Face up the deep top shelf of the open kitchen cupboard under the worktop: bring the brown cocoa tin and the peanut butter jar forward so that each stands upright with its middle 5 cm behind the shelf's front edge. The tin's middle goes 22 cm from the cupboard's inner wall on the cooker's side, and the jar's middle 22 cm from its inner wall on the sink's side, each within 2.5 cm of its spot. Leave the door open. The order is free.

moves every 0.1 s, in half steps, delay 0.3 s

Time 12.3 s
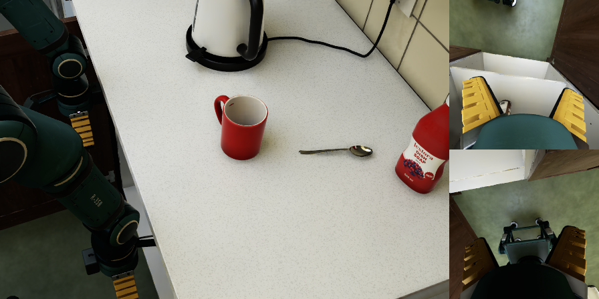C549 R470729366500600500537500407087e447603340 L438718448500600500463500593087e400596429

hold
L501508498500490497500
L501520496502474494500
L504536493503454487500
L508548491504434480500
L515558492501420474500
L521564491498412469500
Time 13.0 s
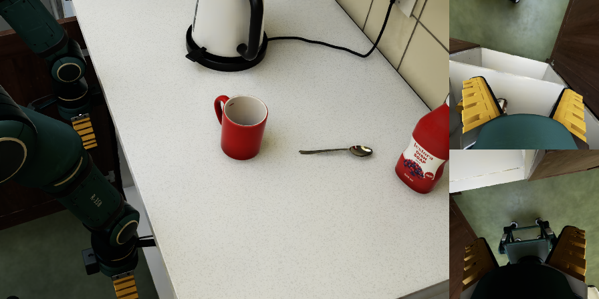C549 R470729366500600500537500407087e447603340 L438721448503600501452500588087e402597429

L528564495493410465500
L532562496490412462500
L541556498485414459500
L545552499482418456500
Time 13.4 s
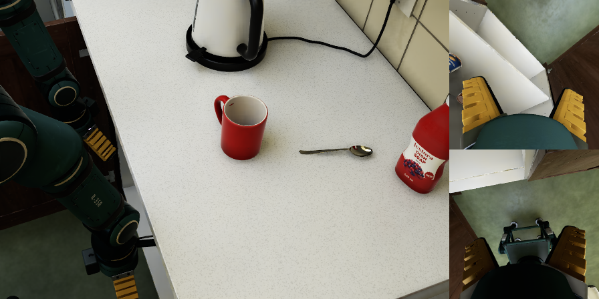C549 R470729366500600500537500407087e447603340 L442733446519598507413514547087e409603429

L551548502479420451500
L557544504476426448500e458600577
L562538508472430447500e452610572
L564534508469434444500e443620567
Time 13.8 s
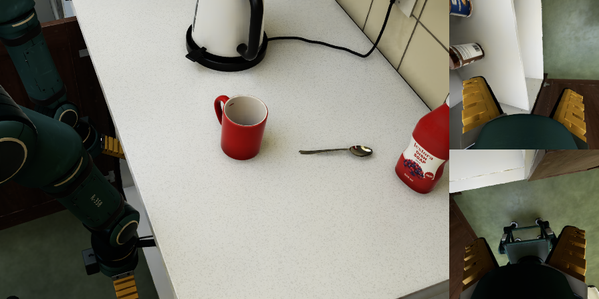C549 R470729366500600500537500407087e447603340 L451745446540590516410542487087e408618441

L570530510464438440500e441634557
L573524510464446438500
L577516511459450434500
L576512513458454432500
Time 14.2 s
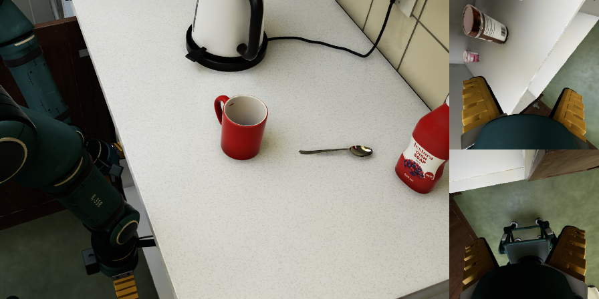C549 R470729366500600500537500407087e447603340 L463753447561575524449561440087e399640456

L576506515458462432500
L576502515456468431500
L572496514458474432500
L568494513461480435500e480630449
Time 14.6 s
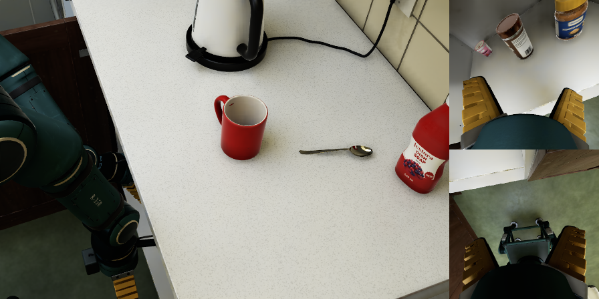C549 R470729366500600500537500407087e447603340 L479757449580551531503550413087e387669462

L553494512469488444500
L540496508477494456500
L523496507487498473500
hold
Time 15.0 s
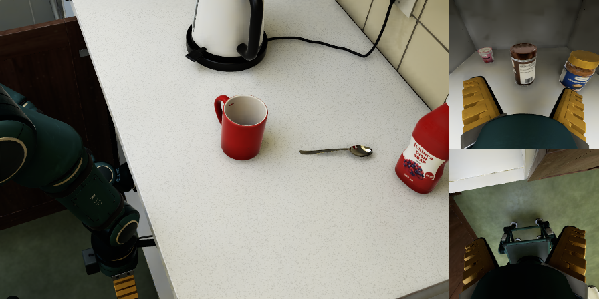C549 R470729366500600500537500407087e447603340 L492757451590525535532518407087e381698455

L503498500500500497500
L500500500
hold
L515506507
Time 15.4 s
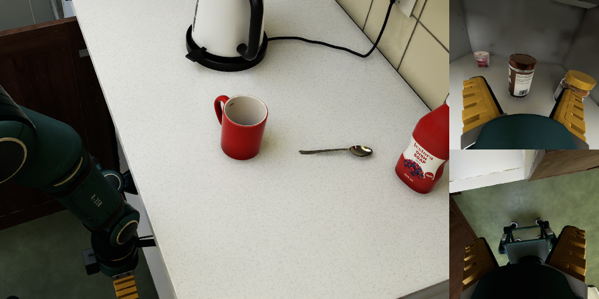C549 R470729366500600500537500407087e447603340 L498756452593510536536500407087e381708449

L540514518499498502500
L565524529499498504500
L578528535499498504500
L581528535499498504500
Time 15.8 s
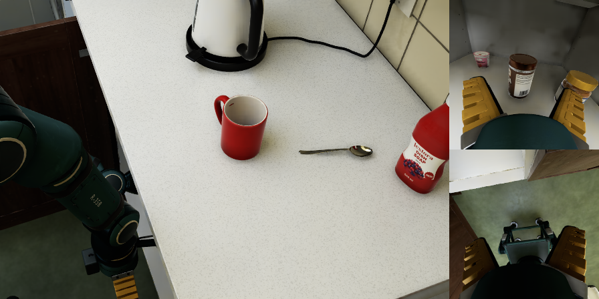C549 R470729366500600500537500407087e447603340 L499756453593510536536500407087e382708448

L578526532499496504500
L567520529
L556514524
L544506519499500502500
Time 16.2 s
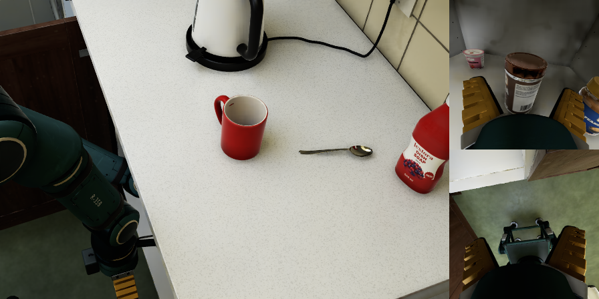C549 R470729366500600500537500407087e447603340 L514762460592512537538500407087e398709439

L525500511
hold
hold
L500500500500498500460
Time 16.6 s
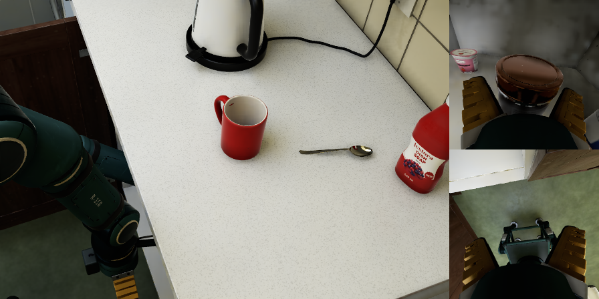C549 R470729366500600500537500407087e447603340 L526765465592513538538500408087e416709424

L501500498500498500460
L500500500500500500460
hold
hold
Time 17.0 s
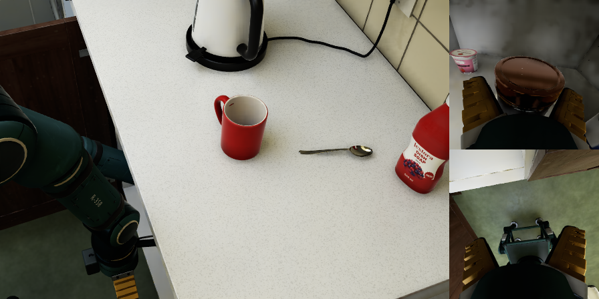C549 R470729366500600500537500407087e447603340 L527765465591514538539500408087e418709422

L500500500500500500460
L500500500502500501490
L500500500502500501490
L500500500500500500490
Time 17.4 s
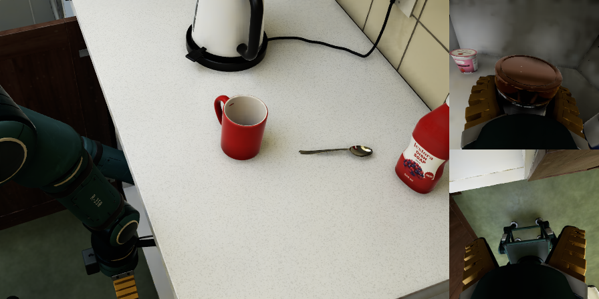C549 R470729366500600500537500407087e447603340 L527765465591514538539500408070e418709422

hold
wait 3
L486492504
L469478508
L446474517
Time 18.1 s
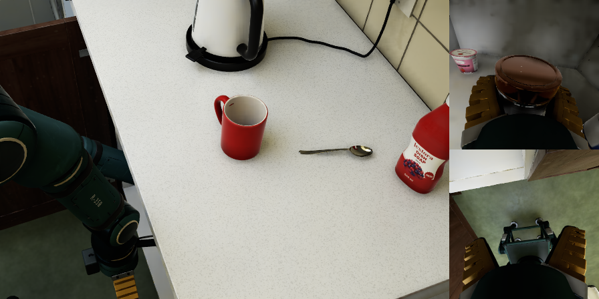C549 R470729366500600500537500407087e447603340 L527765465591514538539500408070e418709422

L426482518
L414494521
L411498521500502500500e405502555
L410498523
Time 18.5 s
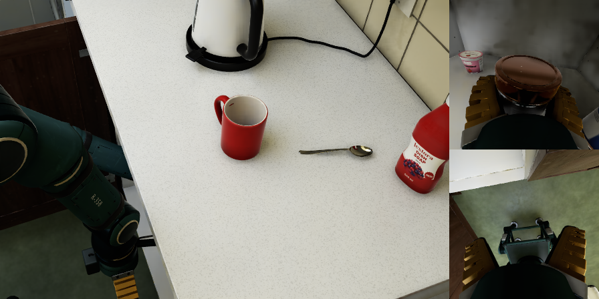C549 R470729366500600500537500407087e447603340 L522762466591514539539500408070e407708434

L410496523501502498500
L412498522
L412498522501502498500
L418500519
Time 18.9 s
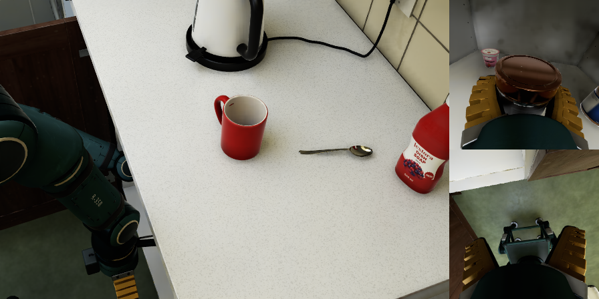C549 R470729366500600500537500407087e447603340 L503761471591515538539500408070e388708446

L421504519
L440512515
L465518510
L485516503
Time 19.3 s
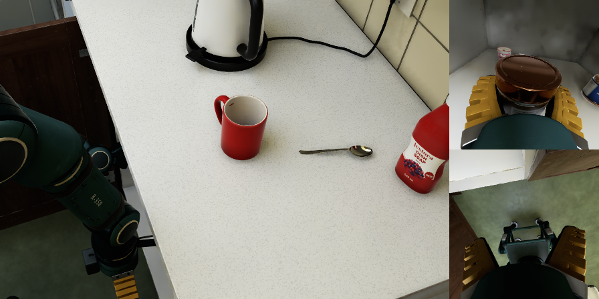C549 R470729366500600500537500407087e447603340 L485761475592514537538500407069e371706452

hold
hold
L500500500
L500502500500500500515
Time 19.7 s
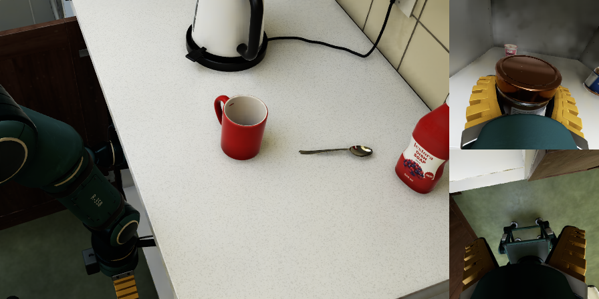C549 R470729366500600500537500407087e447603340 L476764477592514537538500407069e364706453

hold
hold
hold
hold
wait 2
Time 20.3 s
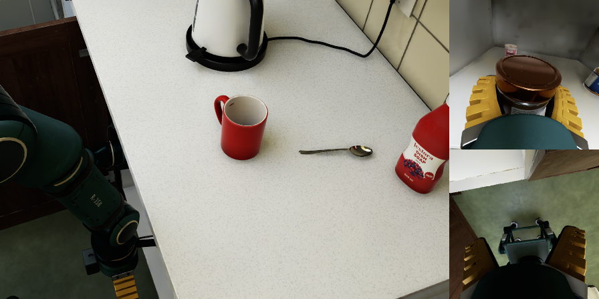C549 R470729366500600500537500407087e447603340 L476765477592514537538500407069e364706453

L484496494
L461494485
L446494467500502500500
L449496446
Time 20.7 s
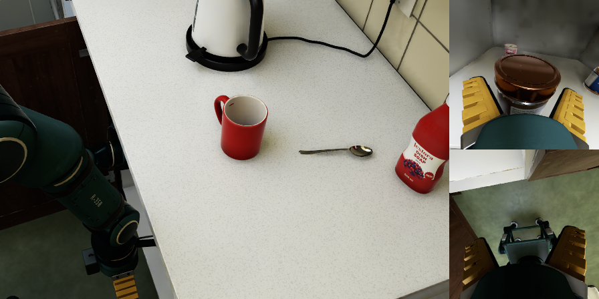C549 R470729366500600500537500407087e447603340 L476765477592514537538500407087e364706453

L474502425
L506512410500504497500
L534516402
L546514403503504497500
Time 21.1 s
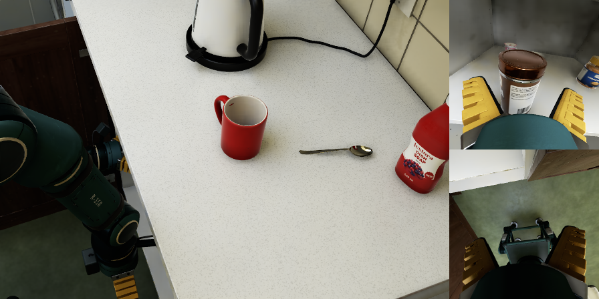C549 R470729366500600500537500407087e447603340 L467764470592514537537500407087e355706454

L558510410501504498500
L566508417e575518480
L574504423500502497500e600498488
L577502429501502498500e607490486
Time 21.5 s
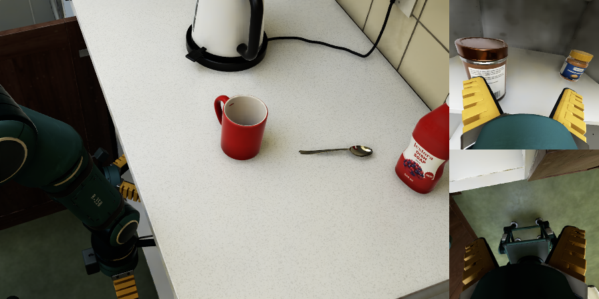C549 R470729366500600500537500407087e447603340 L470766454593513535535500406087e358712450

L581502433e608488479
L582500436500502500500e608484472
L582500436e608482463
L582498436e604482455
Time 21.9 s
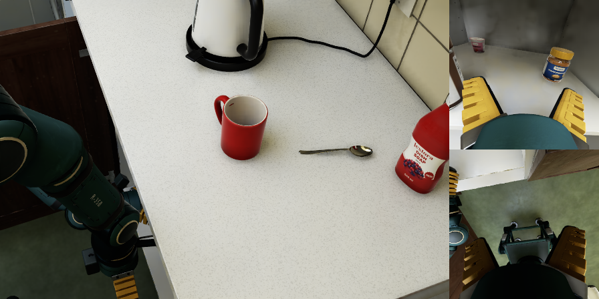C549 R470729366500600500537500407087e447603340 L484767437594511533533500406087e376713446

L568500445500500500500e587484456
L549500461e567484465
L528500477e539488479
Le515492492
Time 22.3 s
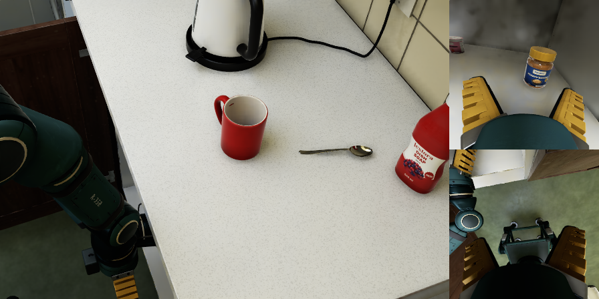C549 R470729366500600500537500407087e447603340 L503767422594510532532500405087e399710438

hold
hold
L523504507500502500500
L545506512500504500500
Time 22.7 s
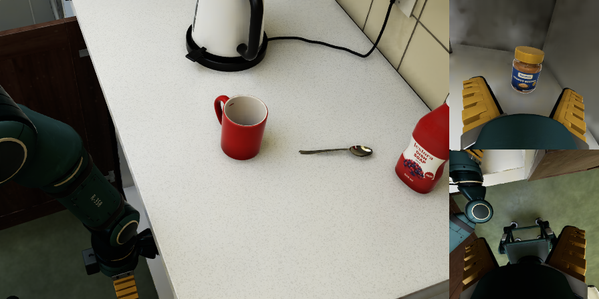C549 R470729366500600500537500407087e447603340 L510767416594510532532500405087e408708433

L567510518500506500500
L575512520499506502500
L575510520499504502500
L569510517499504502500
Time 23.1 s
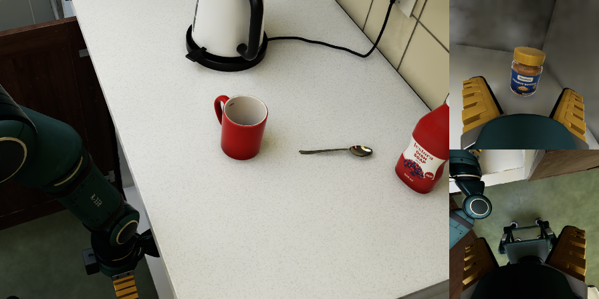C549 R470729366500600500537500407087e447603340 L513768417595510531531500405087e411708431

L561508515
L546506513
L526502507
hold
